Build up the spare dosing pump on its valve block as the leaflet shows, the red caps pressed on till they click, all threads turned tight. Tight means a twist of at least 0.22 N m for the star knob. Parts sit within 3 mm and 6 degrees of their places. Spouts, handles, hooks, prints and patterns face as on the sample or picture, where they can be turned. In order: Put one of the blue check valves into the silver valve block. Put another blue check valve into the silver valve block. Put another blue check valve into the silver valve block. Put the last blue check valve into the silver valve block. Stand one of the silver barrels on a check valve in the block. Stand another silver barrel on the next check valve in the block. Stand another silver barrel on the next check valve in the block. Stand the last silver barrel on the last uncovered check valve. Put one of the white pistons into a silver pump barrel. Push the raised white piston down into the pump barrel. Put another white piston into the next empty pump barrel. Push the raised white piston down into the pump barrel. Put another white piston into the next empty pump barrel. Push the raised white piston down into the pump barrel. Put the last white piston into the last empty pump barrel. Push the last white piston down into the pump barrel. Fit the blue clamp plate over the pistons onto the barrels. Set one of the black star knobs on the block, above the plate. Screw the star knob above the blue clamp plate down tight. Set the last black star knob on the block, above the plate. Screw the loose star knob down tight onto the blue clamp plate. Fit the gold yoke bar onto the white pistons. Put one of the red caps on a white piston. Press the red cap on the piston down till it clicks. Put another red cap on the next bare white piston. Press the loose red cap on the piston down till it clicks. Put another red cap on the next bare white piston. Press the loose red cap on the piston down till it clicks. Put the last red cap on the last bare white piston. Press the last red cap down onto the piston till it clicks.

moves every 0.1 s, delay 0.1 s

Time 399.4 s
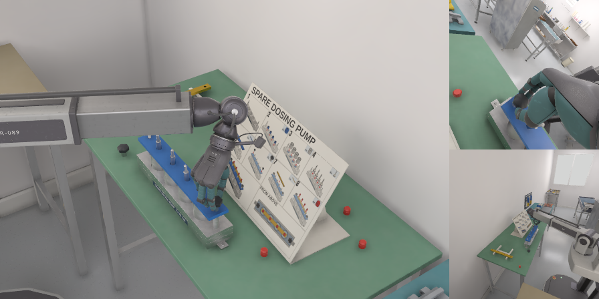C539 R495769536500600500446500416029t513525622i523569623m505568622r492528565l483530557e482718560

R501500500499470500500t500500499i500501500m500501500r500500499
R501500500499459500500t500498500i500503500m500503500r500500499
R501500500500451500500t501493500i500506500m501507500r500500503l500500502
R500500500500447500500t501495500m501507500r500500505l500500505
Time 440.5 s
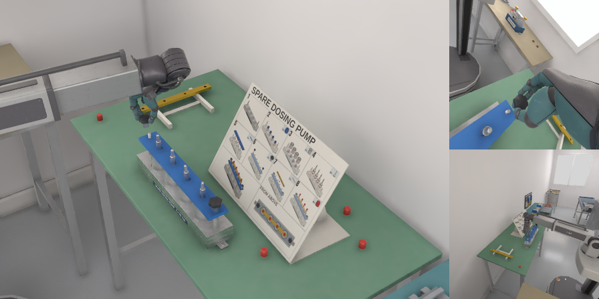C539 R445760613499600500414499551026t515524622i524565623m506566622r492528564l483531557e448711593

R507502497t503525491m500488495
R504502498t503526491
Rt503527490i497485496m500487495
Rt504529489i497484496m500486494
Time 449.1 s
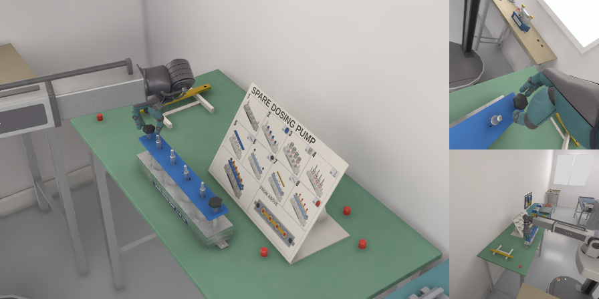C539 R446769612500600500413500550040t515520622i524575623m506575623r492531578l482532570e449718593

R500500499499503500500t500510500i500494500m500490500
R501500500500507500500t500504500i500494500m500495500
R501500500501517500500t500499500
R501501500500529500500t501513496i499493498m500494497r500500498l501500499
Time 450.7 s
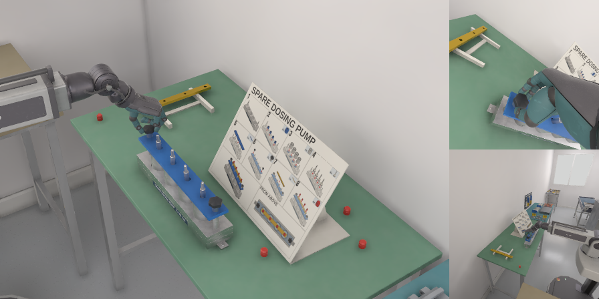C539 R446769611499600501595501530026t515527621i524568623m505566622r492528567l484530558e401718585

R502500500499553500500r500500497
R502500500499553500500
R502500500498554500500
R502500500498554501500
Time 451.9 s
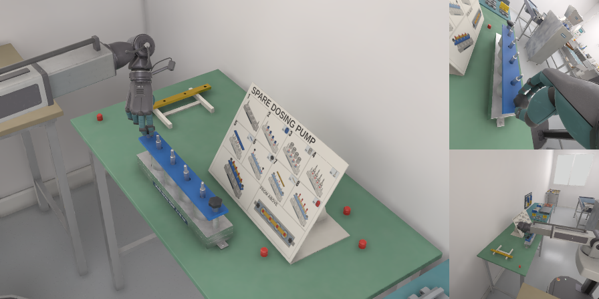C539 R446769611501600500500500400026t514526621i524567623m505566622r492528565l484531557e422718624

hold
R501499499500499501500t504525490i497487497m501489496
R501499499500498501500t501509498i499496499m500496499r500500499
R501500499500497500500t500499500i501500500m499500500r500499500
R501500499500493500500i501500500m500501500r499500500
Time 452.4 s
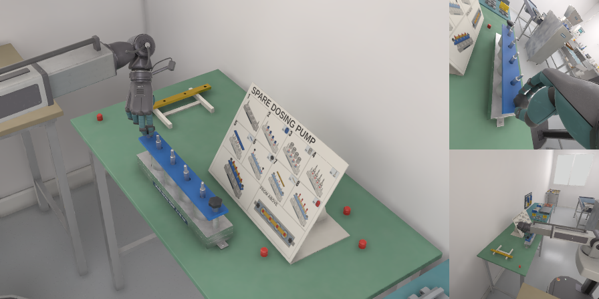C539 R446769611501600500501500400027t514525622i524568623m505567622r492528565l484531557e422718624

R501500499500482500500i500501500m500501500r500500499
R501500499499471500500t500500499m500501500r500500499
R501500500499459500500t499498500i500503500m500503500
R501500500500450500500t499494500i500507500m501508500r500500503l500500502
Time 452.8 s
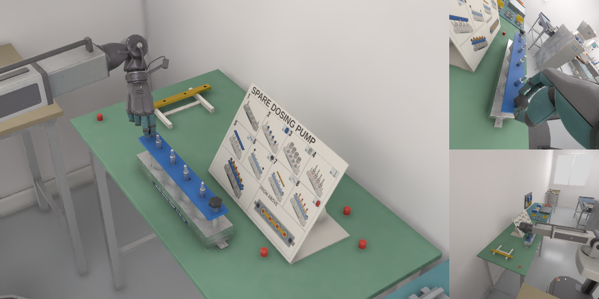C539 R447769611500600500533500406031t515523622i524569623m504569623r492528566l484531557e412718619

R500500499500447500500t499494500m501508500r500501506l499500508
R500500499500447499500t500497500i499504500m501504500l499500507
R501500500500446499500t501500500m501501500r499503507l499502510
R501500500500446499500r499502505
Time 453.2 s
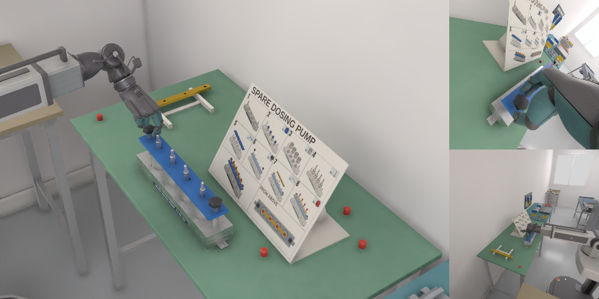C539 R447769611499600500590501457043t514518622i524576623m505576623r492528571l483530563e400718603

R501500500501446499500r499502505
R501499500501447500500t500501500
R501499499501447500500l500501502
R501500499501447499500
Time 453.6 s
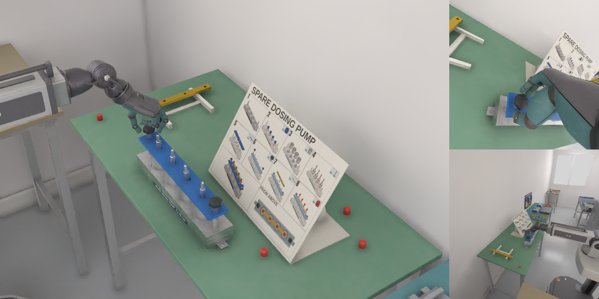C539 R446769611499600499594501534042t515519622i524576623m506576623r491531577l482532569e402718585

R501500500501447499500
R501500501501447500500l500500501
R502499501501446501500
R502499500501446501500
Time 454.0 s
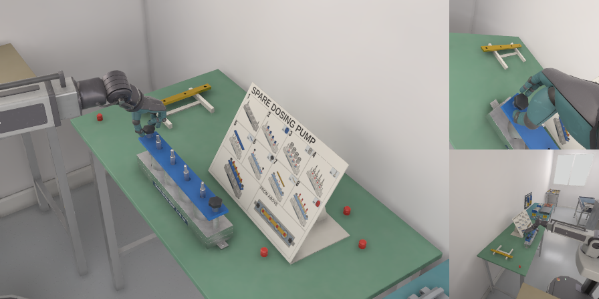C539 R446769612500600499542501591042t515519622i524576623m506576623r491531578l482533570e417718577

R501500500501446501500
R500500500500446501500
R501500500500446501500
R501500500500447501500
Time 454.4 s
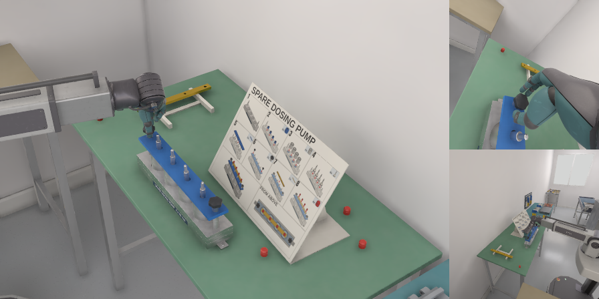C539 R446769611501600500464501593042t515519622i524576623m506576623r491531578l482532570e438718581

R501500500500452501500
R500499501499459501500
R500499500499475501500
hold
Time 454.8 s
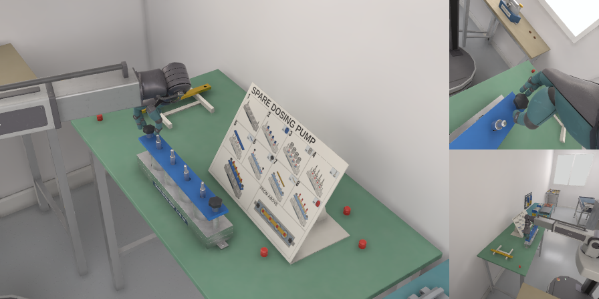C539 R446769612501600500415501553042t515519622i524576623m506576623r491531578l482532570e448718592

hold
R501500500
Rt500501500i500499500m500499500
Rt500505500i500496500m500496500
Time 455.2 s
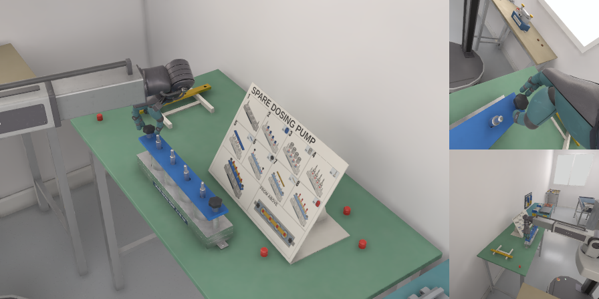C539 R446769612500600500413500550042t515519622i524576623m506576623r491531578l482532570e449718592

R501500500500501500500t500508500i500492500m500492500
R501500500500503500500t500510500i500491500m500490500
R501500500500507500500t501508498i500496499m500497499r500500499l501500500
R500500500500517500500t502520493i499492498m500493497r500499496l501499497
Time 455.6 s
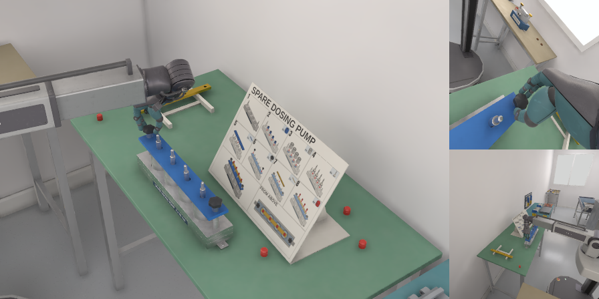C539 R446769612500600499414500552030t515525622i524570623m506569623r491531578l482532570e449718592

R500500500501529500500t504532486i498485496m499487494l502499496
R500500500501541500500t505533485i498483496m499485494r500499496
R500499500501550500500t506534484i497481495m499484493r500499496l502500496
R500499501501553500500m500484494r500499496l501500496
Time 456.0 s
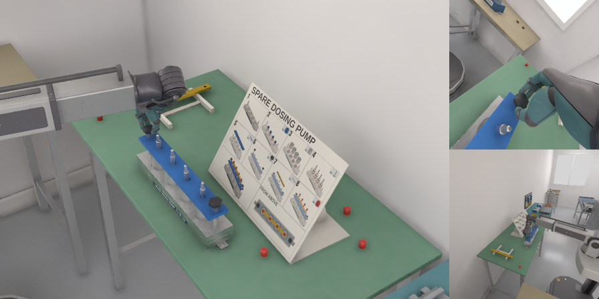C539 R447769611500600499450500587026t514527621i524569623m505568622r491530574l483531566e438718580

R500500501501553500500r500499496
R501500501500553500500r500499496l501499496
R501500501500553500500r500499496l500500496
R501500501500554499500
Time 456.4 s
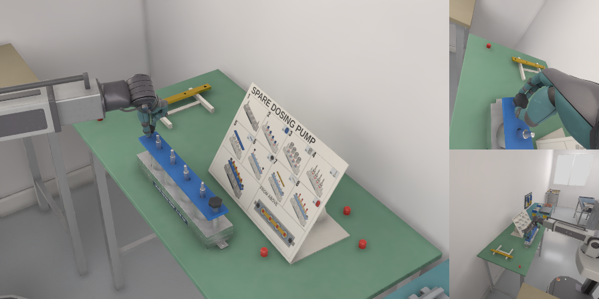C539 R447769611498600499527501596026t515527621i523569623m506567622r492529570l483531561e417718576

R501500501500553499500r500499496l500500497
R501500501500553499500
R501500501500553499500r500500496
R501500501500553499500
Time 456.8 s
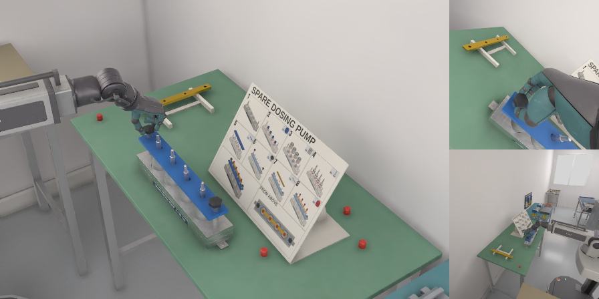C539 R446769611498600500588502548026t515527621i523569623m506567622r492528566l483531557e401718585

R501500501500553499500
R502500501499554499500
R502500501499554499500
R502500500499554500500
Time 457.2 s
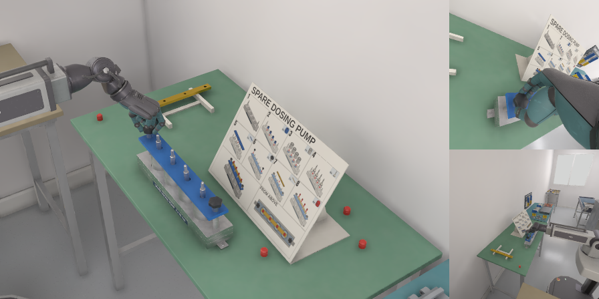C539 R446769611499600501596501471026t514527621i523569623m506567622r492528565l483531556e399718603

R502500500499553500500
R503500500499553500500
R502500500500553501500
R502499500500549501500
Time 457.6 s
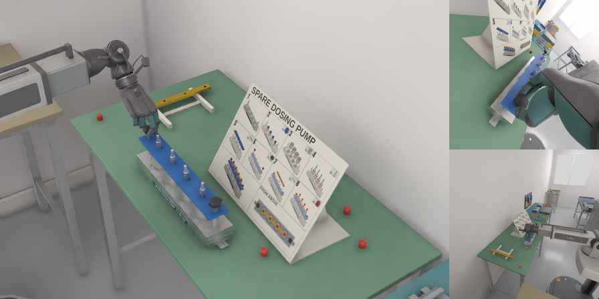C539 R446769611501600501547500412026t514527621i523568623m506567622r492528565l483531556e412718619

R502499499499540501500
R502499499499524501500
hold
hold
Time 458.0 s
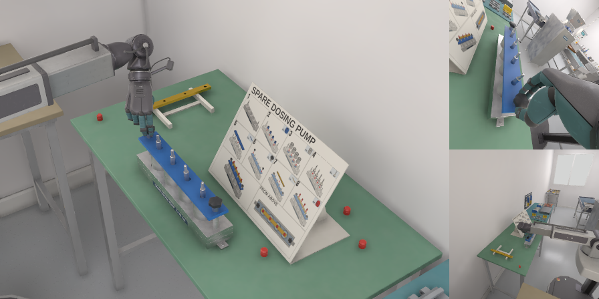C539 R446769611501600500501500400026t514527621i523568623m506567622r492528565l483531556e422718624

hold
Rt503519494i499491498m500492497
R502499499500499500500t499500500i500501500m500501500r500500501
R502499499500497500500t500499500r500500501
R502500499500494500500r500500499
R501500499500483500500t501500500i500501500m500501500r500500499
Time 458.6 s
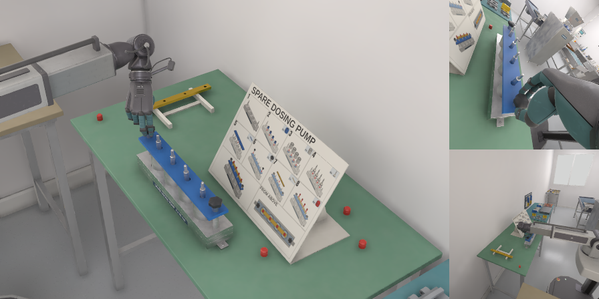C539 R446769611501600500504500400030t513524622i523570623m506569622r492528566l483531557e421718624

R501500499500470500500
R501500499500459500500t500496499i500505500m500505500r500500501
R501500500500451500500t500494499i500506500m500507500r500502505l500500502
R500500500500447499500t500494499r500501506l499500508
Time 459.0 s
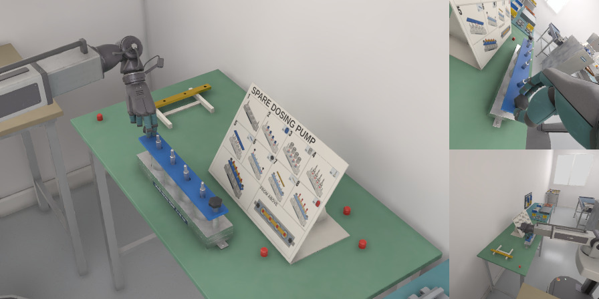C539 R447769611500600501550501414036t514521622i523573623m506572622r492528566l483531557e408718616

R500500499500446499500t501498500i500502500m501502500r499502508l499500507
R500500500500447499500t501500501r499502507l499501507
R501500500500447499500r500502506l500502507
R501500500501447499500t500501500l500502506
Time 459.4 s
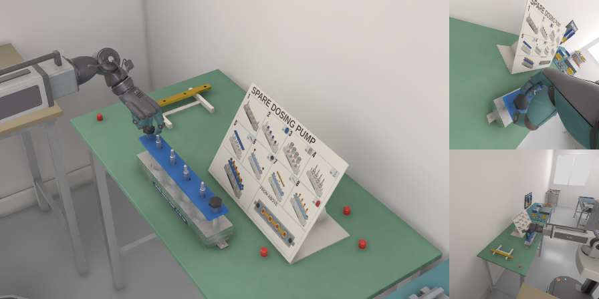C539 R447769611499600500597501475043t515518622i523576623m506576622r491530575l482531565e399718598

R501499499501447499500t500501500l500501505
R501499500501447499500l500500502
R501500500501447500500
R502500500501447500500
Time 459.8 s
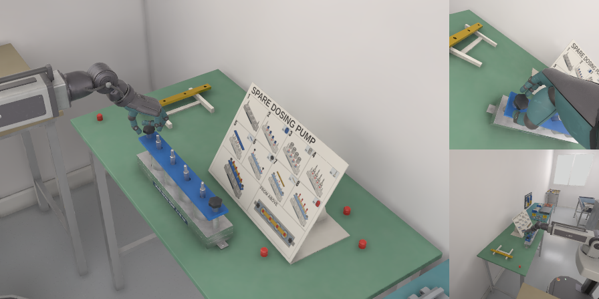C539 R446769612500600499586501552042t515519622i523576623m507575622r492531578l482532570e404718582

R502499500501446500500
R502499500501446500500
R501500500501447501500
R501500501501447501500
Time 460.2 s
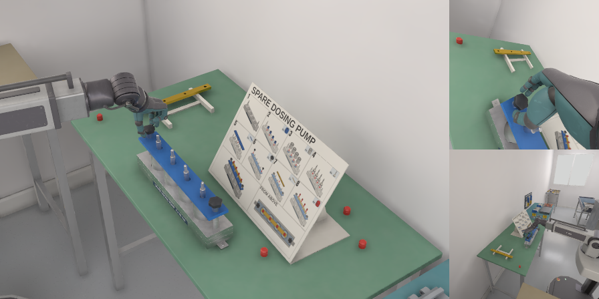C539 R447769612501600499523501597042t515519622i523576623m507575622r492531578l482532570e423718576

R501499501500446501500
R501499500500446501500
R500500500500448501500
R500500500500452501500
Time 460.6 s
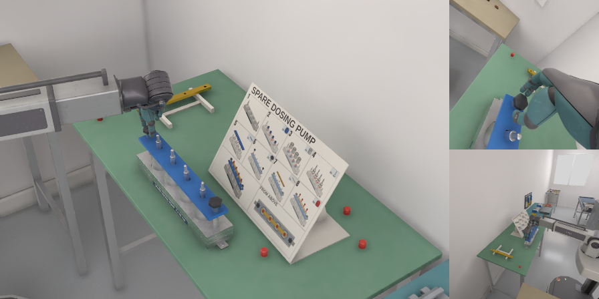C539 R446769612501600500455501589042t515519622i523576623m507575622r492531578l482532570e438718581

R501500500499459501500
R501499500499476501500
hold
R500500500500498501500
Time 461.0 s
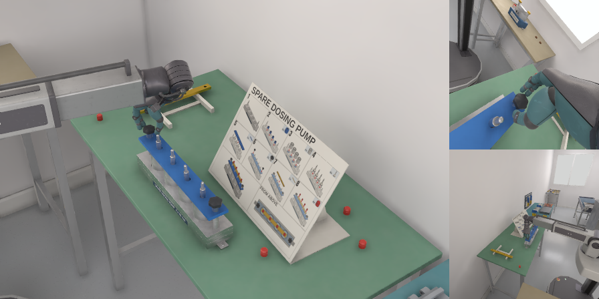C539 R446769612501600500415501552042t515519622i523576623m507575622r492531578l482532570e448718592

hold
R501500500
Rt500501500i500499500
R501500499500501500500t500505500i500496500m500496500
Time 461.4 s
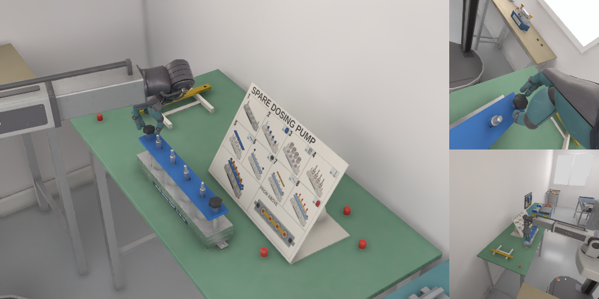C539 R446769612500600500414500550042t515519622i523576623m507575622r492531578l482532570e449718592

R501500499500502500500t500508500i500492500m500493500
R500500500500503500500t500510500i500490500m500490500
R500500500500506500500t500508498i500497500m500497500r500500499
R501500500500517501500t502520493i499494498m499494497r500499496l501500497
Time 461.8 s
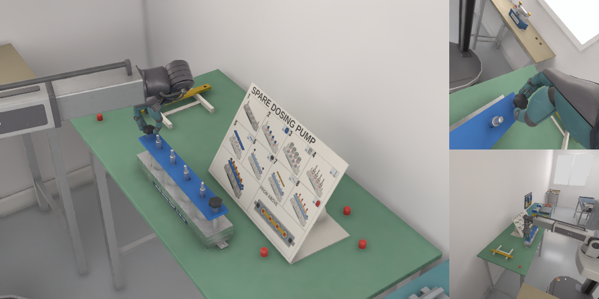C539 R446769612500600500417500555030t515524622i524569623m507569623r492531578l482532570e448718591

R501500500500530501500t504533485i498487496m499488494l501499496
R500500500500541500500t505533485i498484496m499485494r500499496l502499496
R500500501500549499500t505534485i498482496m499483494r500499496l502499496
R500499501501552500500r500499496l501500496
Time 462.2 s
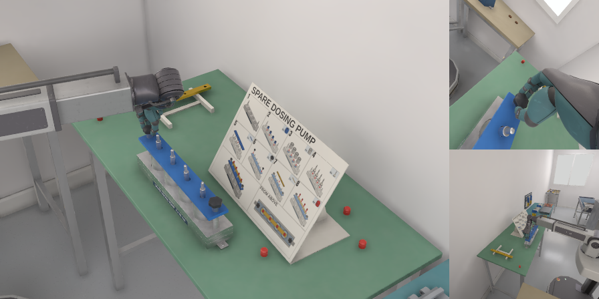C539 R447769611500600499460501591027t515527621i523569622m506568622r492530574l483531565e438718581

R500500501501553500500m500484494r500499496l501499496
R501500501500553499500t505534484m500485494r500499496l501499496
R501500501500554499500r500499496l501500496
R500500501501554499500r500499496
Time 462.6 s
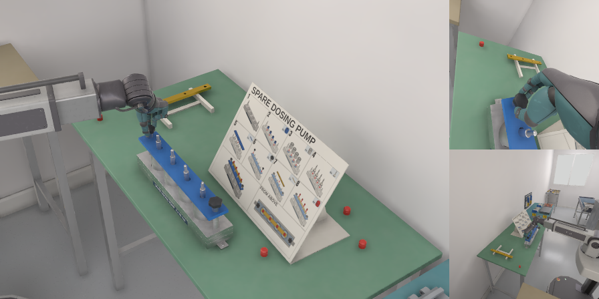C539 R447769611499600499537501593026t515526622i523568623m506567622r492529569l484530560e417718577

R501500501501553499500r500499496
R501500501500553499500r500500496l500500498
R501500501500553499500
R501500501500553499500
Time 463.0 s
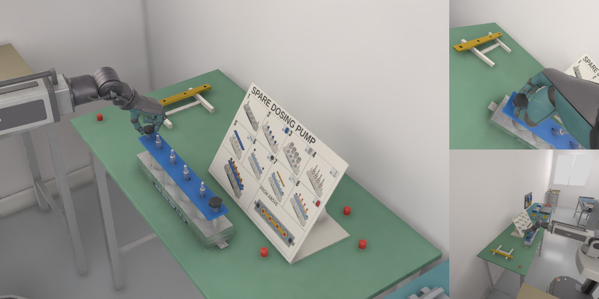C539 R446769611499600500592501539026t515527622i523569623m506567622r492528566l484531557e401718585

R502500501500553499500r499500497
R502500501499553500500
R502500501499553500500
R502500500499553500500
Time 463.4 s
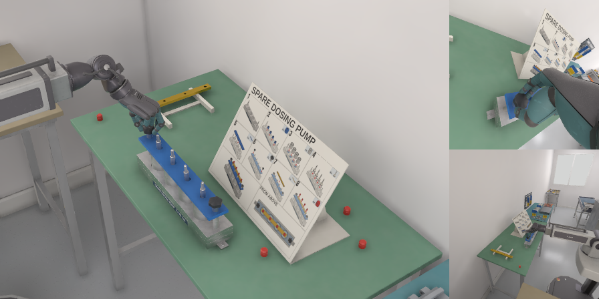C539 R446769611500600501593501463026t515527622i523568623m506567622r492528564l483531556e399718603

R502500500499554500500
R503500500499554500500
R502500500499552501500
R502500499500548501500
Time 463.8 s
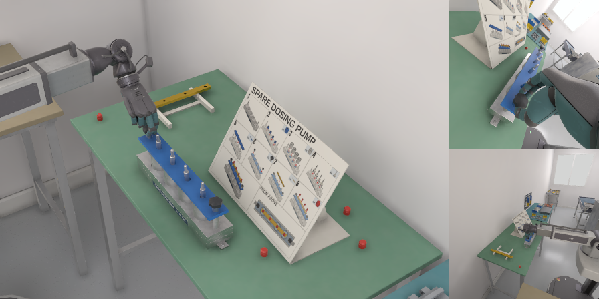C539 R446769611501600501539500408026t515527622i523568623m506567622r492528564l483531556e412718620

R502500499500540501500
R502500499499524501500
R502500499499509501500
hold
